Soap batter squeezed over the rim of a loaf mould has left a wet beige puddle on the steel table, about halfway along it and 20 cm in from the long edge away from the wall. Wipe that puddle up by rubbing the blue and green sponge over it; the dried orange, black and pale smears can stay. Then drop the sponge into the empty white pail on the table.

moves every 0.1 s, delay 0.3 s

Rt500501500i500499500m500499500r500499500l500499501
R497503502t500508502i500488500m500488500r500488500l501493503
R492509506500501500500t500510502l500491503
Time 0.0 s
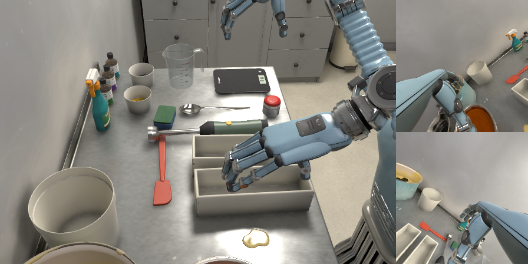C542 R534604456500600500400500497108t516523626i525655627m507655627r489656622l472656603e603608505 L531625361500600500600500503108t516477626i525345627m506345627r489344622l472344603e589610295

R484517513t500511500i500488500m500488500r500488500
R477524519500502500500t500507499i500495500m500495500r500495500l500496500
R472530523500503500500l500497500
R470532524500503500500m500499500
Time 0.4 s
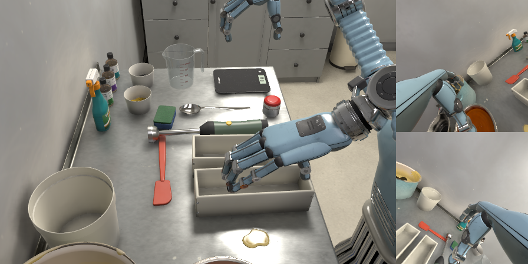C542 R530609458500600500400500498094t516532628i525643627m506643627r489644622l472647607e603610506 L531625361500600500600500503108t516477626i525345627m506345627r489344622l472344603e589610295

R469533524500503501500
R468533525500503501500t500504499
R468533525500503501500t500498500
R469533525500503501500t500502500i500497500m500498500
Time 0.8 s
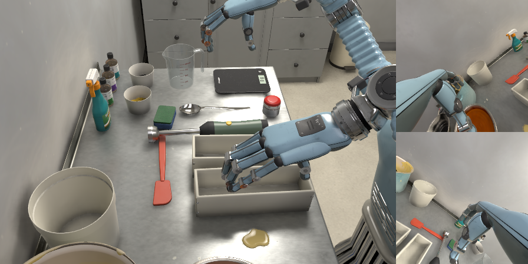C542 R517622469500600500400500502089t516535627i525641627m506640627r489641622l472644607e604616510 L531625361500600500600500503108t516477626i525345627m506345627r489344622l472344603e589610295

R469533526500503501500t500500499i500499500m500499500
R469533526500503501500t500504500i500498500m500499500
R468533525500503501500t500502500i500501500m500501500
R468534524500503500500e488504497
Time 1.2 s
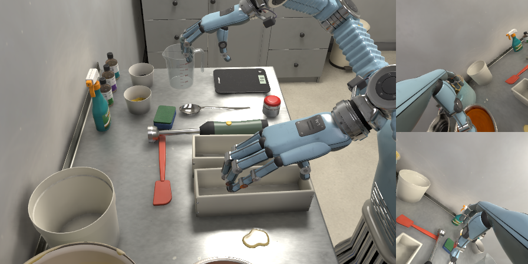C542 R503637480500600500400500506086t516536627i525639627m506639627r489641622l472644607e602621511 L531625361500600500600500503108t516477626i525345627m506345627r489344622l472344603e589610295

R469534524500503501500t500499500
R470534523500503501500
R472537522500503501500
R473540521501503501500
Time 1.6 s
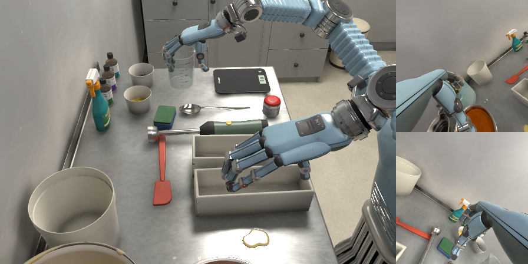C542 R489652491501600500401501510085t516539627i525640627m506640627r489641622l472644607e597623510 L531625361500600500600500503108t516477626i525345627m506345627r489344622l472344603e589610295

R475542519501503501500
R477543517
R480543516
R482543514
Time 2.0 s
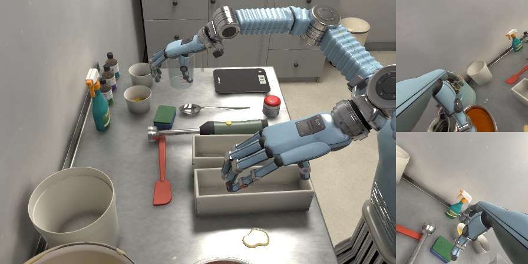C542 R477670500501600500401501514086t516537627i525640627m506640627r489641622l472644607e588629508 L531625361500600500600500503108t516477626i525345627m506345627r489344622l472344603e589610295

R486536510e488514495
R491526506500500501500e491509496
R495514503e495504497
R499505501e497501499
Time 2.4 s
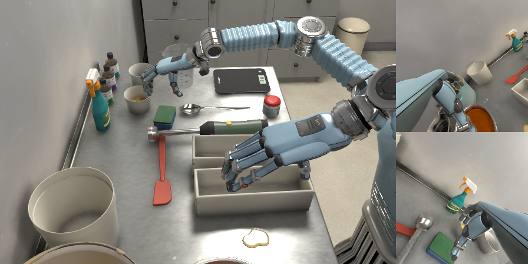C542 R469688506501600500401501515086t516537627i525640627m506640627r489641622l472644607e582636506 L531625361500600500600500503108t516477626i525345627m506345627r489344622l472344603e589610295

Re499500500
hold
R500500500t500501500i500499500m500499500r500499500
R500504500r500498500l500498500 L501499500
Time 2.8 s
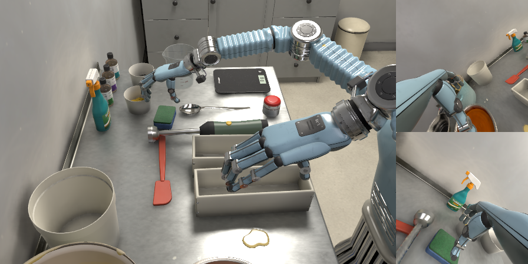C542 R468692507500600500401500515086t516537627i525640627m506640627r489641622l472644607e580637505 L531625361500600500600500503108t516477626i525345627m506345627r489344622l472344603e589610295

R501510500t500504500i500497500m500498500
R501519499t500501500i500499500m500499500
R501528499t500503500i500497500m500498500r500494500l500497500
R501531499t500504500i500496500m500495500r500495500l500496499
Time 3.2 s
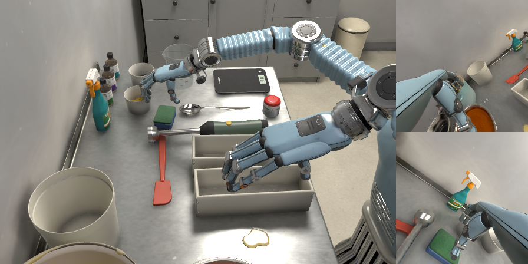C542 R468694507500600500401500515083t516539627i525639627m506639627r489640622l472642607e580638505 L531625361500600500600500503108t516477626i525345627m506345627r489344622l472344603e589610295

R501528500t500502500i500499500m500499500r500496500l500496499
R501522500t500504500i500497500m500498500
R501518500t500501500i500499500l500499500
R500512500t500503500i500497500m500498500
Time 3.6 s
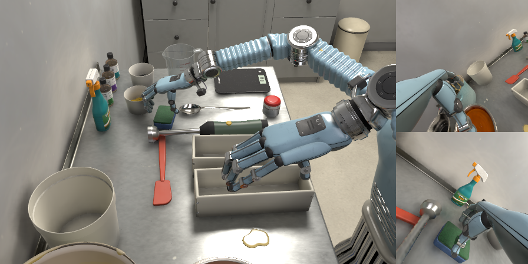C542 R469706507500600500401500515074t516544628i525635627m506635627r489635622l473638606e579643505 L531625361500600500600500503108t516477626i525345627m506345627r489344622l472344603e589610295

Rt500499500i500499500m500498500
hold
Rt500507500i500493500m500493500r500493500l500493500
Rt500512500i500488500m500488500r500488500l500488500
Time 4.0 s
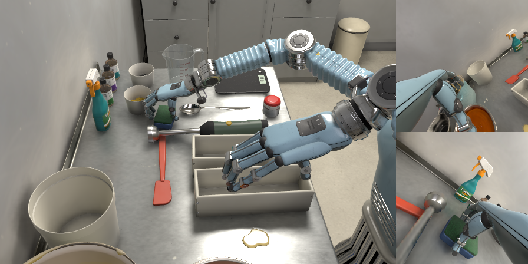C542 R469711507500600500401500515071t516546628i525633627m506634627r489635622l473637606e578645505 L531625361500600500600500503108t516477626i525345627m506345627r489344622l472344603e589610295

Rt500512500i500489500m500488500r500488500l500489500
Rt500502500i500498500m500499500r500494500l500495500
Rt500504500i500497500m500499500r500495500l500496500
Rt500507500i500495500m500499500r500495500
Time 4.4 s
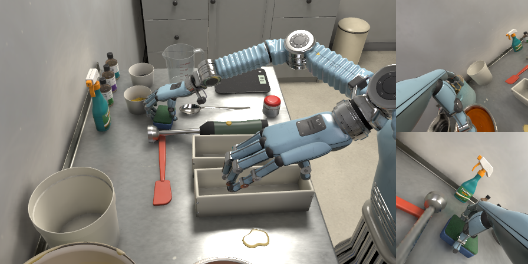C542 R469711507500600500401500515054t516553628i525624627m506624627r489625622l472626606e578645505 L531625361500600500600500503108t516477626i525345627m506345627r489344622l472344603e589610295

Rm500497500l500497500
Rt500506500
Rt500505500i500496500m500497500r500497500l500498500
Rt500505500r500497500
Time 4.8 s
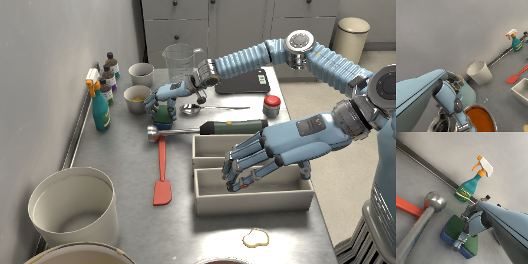C542 R469711507500600500401500515050t516556628i525622627m506624627r489621622l472622606e578645505 L531625361500600500600500503108t516477626i525345627m506345627r489344622l472344603e589610295

hold
R501499500t500505500i500496500m500498500r500497500l500499500
R501491500t500505500l500499500
R500481500r500497500
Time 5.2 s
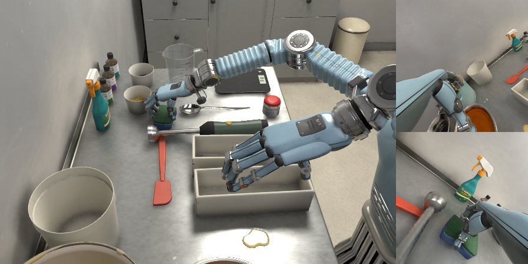C542 R469711507500600500401500515048t516557628i525621627m506622627r489619623l472620606e578645505 L531625361500600500600500503108t516477626i525345627m506345627r489344622l472344603e589610295

R500467500t500505500m500498500l500499500
R501456498e506481500
R503452494
R507454488500498500500
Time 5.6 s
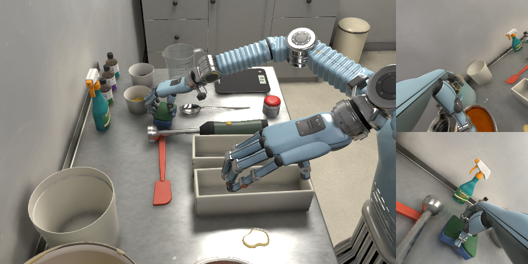C542 R469703507500600500401500515046t516558628i525620628m506621627r489618623l472619606e580642506 L531625361500600500600500503108t516477626i525345627m506345627r489344622l472344603e589610295

R511463481500493500500t500504500
R515475474500488500500t500503500
R518486468500484500500i499498500
R521493464500482499500
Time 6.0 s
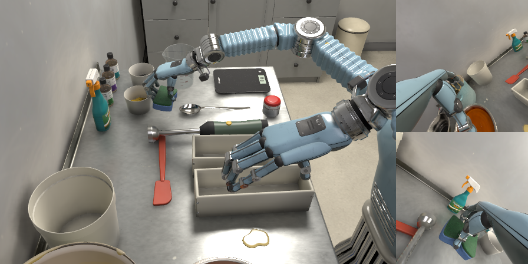C542 R471684502500600500401500510045t517558628i525619628m506621628r489618623l472619606e584634507 L531625361500600500600500503108t516477626i525345627m506345627r489344622l472344603e589610295

R523497461499482499500
R524499458499482500500
R525500457499482500500t500504499e510496504
R525501458499482499500e509496503
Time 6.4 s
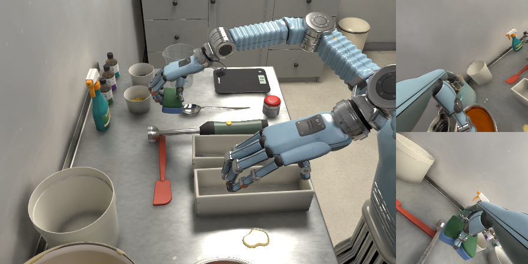C542 R480680487500600501401500485045t517558628i524620628m506621628r489618623l472619606e590632510 L531625361500600500600500503108t516477626i525345627m506345627r489344622l472344603e589610295

R524500457499482499500i500497500e505499502
R524501458500482499500m500498500r500497500l500499500e502500501
R524501458500482499500r500496500l500498500
R525501457499482499500t499502500
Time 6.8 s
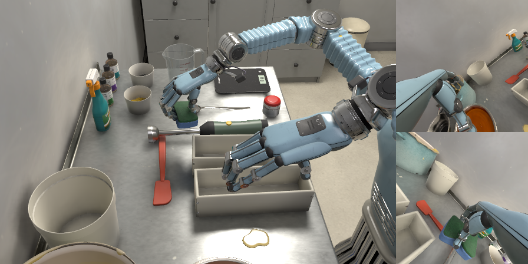C542 R491680468499600500409500459045t517559627i524620628m506621628r489618623l472619606e594631512 L531625361500600500600500503108t516477626i525345627m506345627r489344622l472344603e589610295

R525500457499482500500i500498500
R524500457499481500500t499501500
R524501457499482499500
R524501457499482499500i500499500e488500494
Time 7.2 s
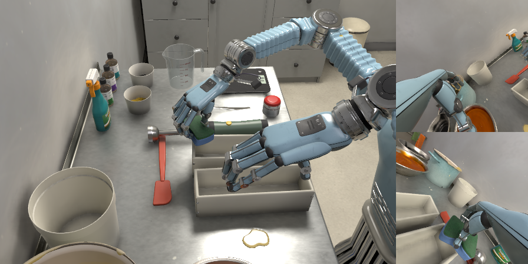C542 R501680450499600501423500436045t516558627i524619628m506620628r489616623l472617606e594631512 L531625361500600500600500503108t516477626i525345627m506345627r489344622l472344603e589610295

R524500457499482499500t500502500m500499500
R524500458500482500500
R525500458500482500500
R525500458499482499500t500502500
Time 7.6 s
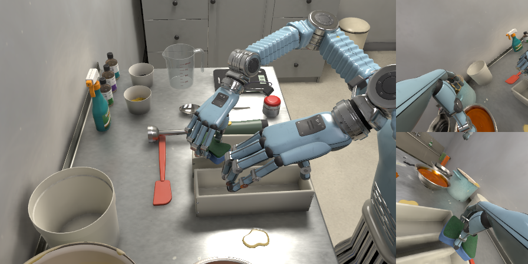C542 R512680431500600500443500418046t516558627i525620628m506620628r489616623l472617606e589632510 L531625361500600500600500503108t516477626i525345627m506345627r489344622l472344603e589610295

R524500458499482499500
R524500458499483500500e478501484
R524500459499483500500t500503500
R523501460500482500500
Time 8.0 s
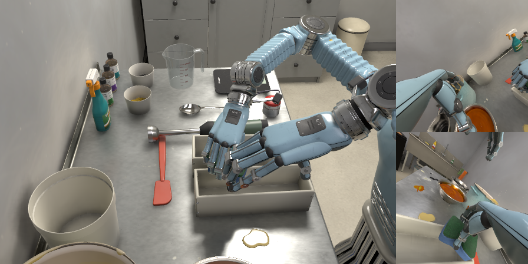C542 R523680413500600500468500405046t516557628i525620628m506620628r489616623l472617606e581634505 L531625361500600500600500503108t516477626i525345627m506345627r489344622l472344603e589610295

R521505463500482500500i500498500
R519511468499484500500
R516523474499489500500
R512535480500493500500e486515487
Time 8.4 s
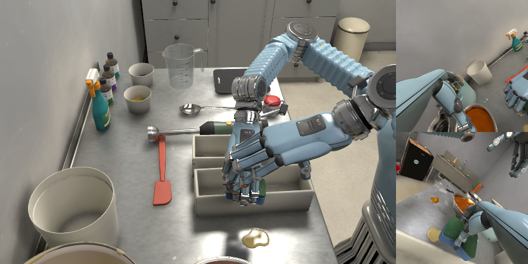C542 R533681395500600501495501400046t516557628i525620628m506620628r489616623l472617606e570636496 L531625361500600500600500503108t516477626i525345627m506345627r489344622l472344603e589610295

R507541488e491518493
R503541495e495519497
R501533499e498516500
R500522501e499510500
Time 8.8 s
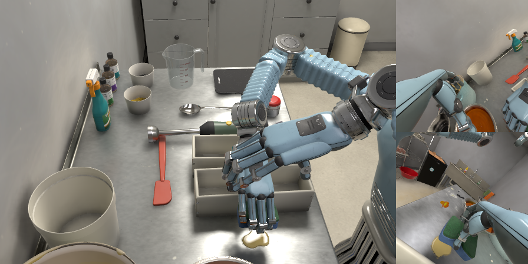C542 R538695386500600501507501400046t516557628i525620628m506620628r489616623l472617606e563643490 L531625361500600500600500503108t516477626i525345627m506345627r489344622l472344603e589610295

R500511501
hold
hold
R501499500
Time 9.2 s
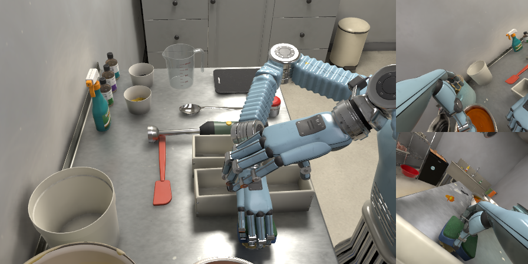C542 R538706386500600500507500400046t516557628i525620628m506620628r489616623l472617606e563648490 L531625361500600500600500503108t516477626i525345627m506345627r489344622l472344603e589610295

hold
R500501500
R500507500
R500512500
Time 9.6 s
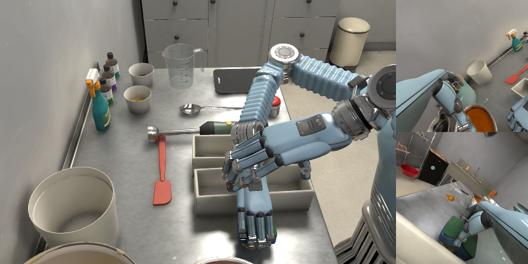C542 R538706386500600500507500400046t516557628i525620628m506620628r489616623l472617606e563648490 L531625361500600500600500503108t516477626i525345627m506345627r489344622l472344603e589610295

R500512500
R500509500
R497505500
R496502500
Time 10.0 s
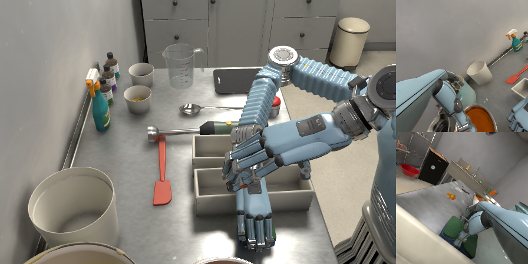C542 R538710386500600500507500400046t516557628i525620628m506620628r489616623l472617606e562650489 L531625361500600500600500503108t516477626i525345627m506345627r489344622l472344603e589610295

R500501501
R506501502
R509501501
R508501499
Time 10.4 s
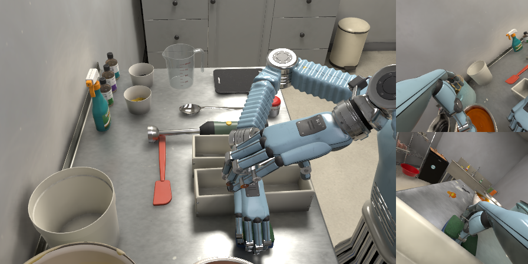C542 R537711386500600500507500400046t517557628i525620628m506620628r489616623l472617606e562651489 L531625361500600500600500503108t516477626i525345627m506345627r489344622l472344603e589610295

R500501498
R493501498
R490500499 L500500500
R492500501
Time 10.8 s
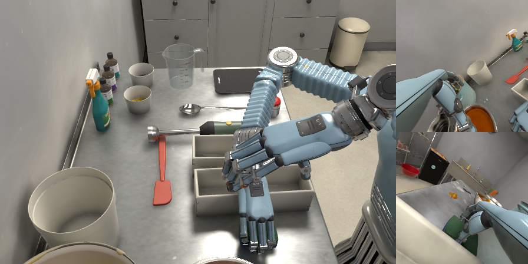C542 R539711386499600500507500400046t516557628i525620628m506620628r489616623l472617606e562651490 L531625361500600500600500503108t516477626i525345627m506345627r489344622l472344603e589610295

R499501503
R508501503e503496504
R512501501e503495504
R511500499e502497502
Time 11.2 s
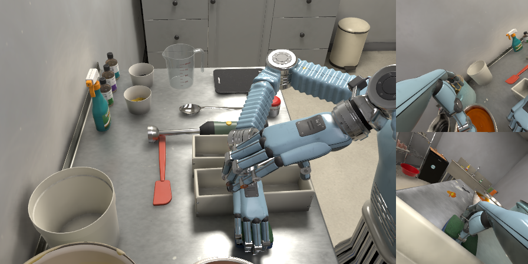C542 R537712386500600500507500400046t517557628i525620628m506620628r489616623l472617606e562652489 L531625361500600500600500503108t516477626i525345627m506345627r489344622l472344603e589610295

R504500497e500499500
R497501497e497501496
R491501498e497503496
R488500499e497504496
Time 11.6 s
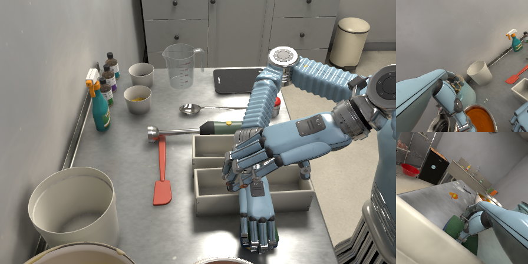C542 R540711386499600500507500400046t516557628i525620628m506620628r489616623l472617606e563650490 L531625361500600500600500503108t516477626i525345627m506345627r489344622l472344603e589610295

R490500500e498504497
R494501502e500503500
R499501503e502501503
R505501504e504499506
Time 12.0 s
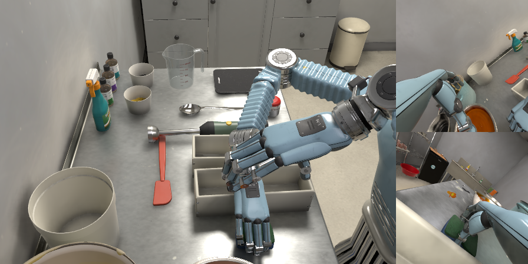C542 R536712385500600500507500400046t517557628i525620628m506620628r489616623l472617606e561651488 L531625361500600500600500503108t516477626i525345627m506345627r489344622l472344603e589610295

R510500503e504497506
R513500502e504497506
R512501500e502497502
R508501497
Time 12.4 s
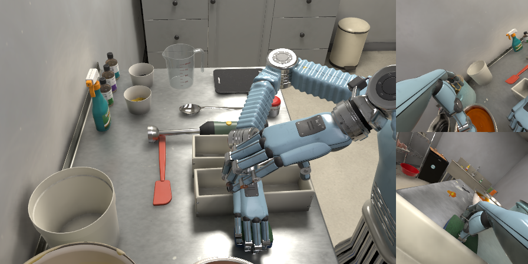C542 R538712386499600500507500400046t516557628i525620628m506620628r489616623l472617606e562651490 L531625361500600500600500503108t516477626i525345627m506345627r489344622l472344603e589610295

R501500496
R494501496
R489501497
R487500498
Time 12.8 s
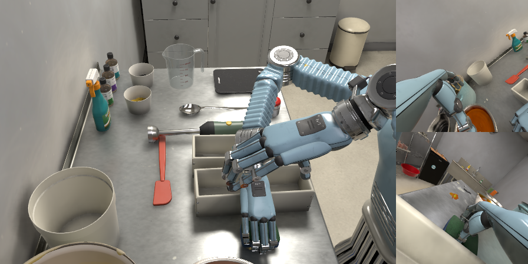C542 R541712386499600500507500400046t516557628i525620628m506620628r489616623l472617606e563650490 L531625361500600500600500503108t516477626i525345627m506345627r489344622l472344603e589610295

R488500501
R491501503
R499501504
R507500505
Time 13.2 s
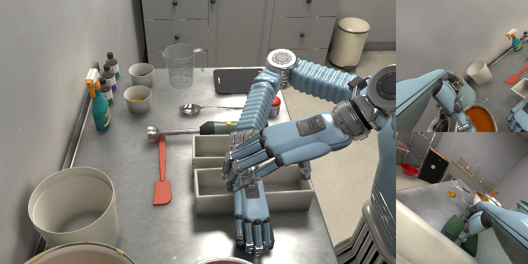C542 R536712385500600500507500400046t517557628i525620628m506620628r489616623l472617606e561652488 L531625361500600500600500503108t516477626i525345627m506345627r489344622l472344603e589610295

R513500504
R515501502
R514501499
R510501497e500496500
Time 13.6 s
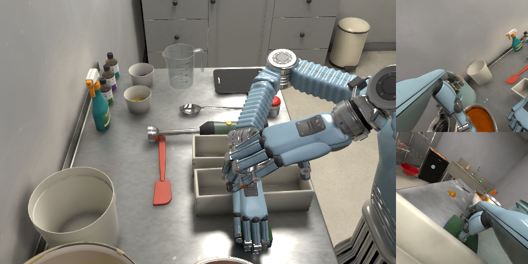C542 R538712387499600500507500400046t516557628i525620628m506620628r489616623l472617606e563651490 L531625361500600500600500503108t516477626i525345627m506345627r489344622l472344603e590610295

R502500495e497498496
R493500494e495501494
R486501496e495505493
R483501498e495506493
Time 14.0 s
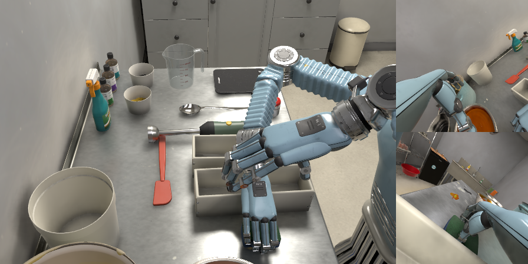C542 R541712386499600500507500400046t516557628i525620628m506620628r489616623l472617606e563650490 L531625361500600500600500503108t516477626i525345627m506345627r489344622l472344603e589610295

R485500501499500500500e498505497
R490501504
R499500506
R508501507
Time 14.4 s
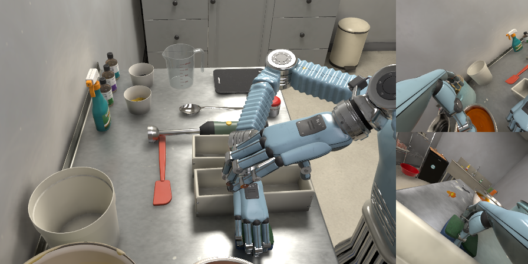C542 R535712385500600500507500400046t517557628i525620628m506620628r489616623l472617606e561652487 L531625361500600500600500503108t516477626i525345627m506345627r489344622l472344603e589610295

R515501505
R519501502
R518501499
R512501496
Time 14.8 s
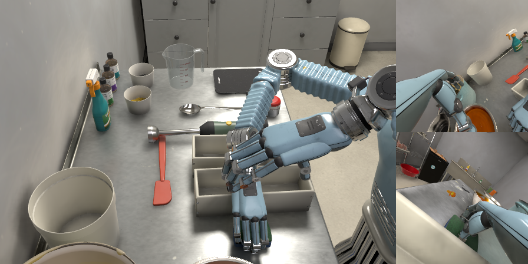C542 R537712387500600500507500400046t516557628i525620628m506620628r489616623l472617606e563652490 L531625361500600500600500503108t516477626i525345627m506345627r489344622l472344603e589610295

R502500494
R493500493
R484500494
R479501497
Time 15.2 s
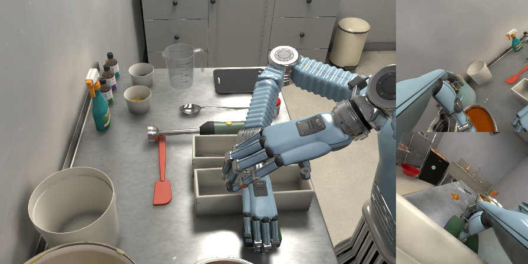C542 R542712386500600500507500400046t516557628i525620628m506620628r489616623l472617606e563650490 L531625361500600500600500503108t516477626i525345627m506345627r489344622l472344603e589610295

R481501502e497503496
R488501505
R499501508
R509501508
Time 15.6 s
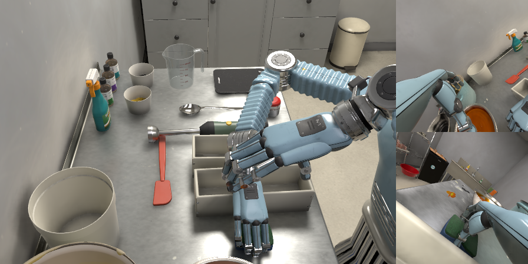C542 R534712384500600500507500400046t517557628i525620628m506620628r489616623l472617606e561653487 L531625361500600500600500503108t516477626i525345627m506345627r489344622l472344603e589610295

R519501506
R524501503t500504500
R522500498
R515501495
